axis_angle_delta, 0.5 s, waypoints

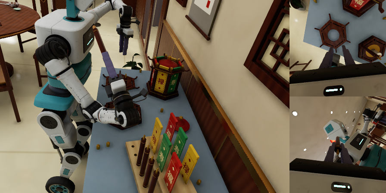R 293 -297 479, -49 74 47, 3 55 -83, 21. L 299 250 273, 0 0 -100, 64 -77 0, 35. Base. Camera 431 -1027 834, 4 82 -57, 99 5 15

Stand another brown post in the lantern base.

right position: 1.2 4.2 -2.6; rotation: -0.96 -0.07 -0.26 12.4; gripper: 0.0
left position: 0.0 0.0 0.0
base: 0.0 0.0 0.0
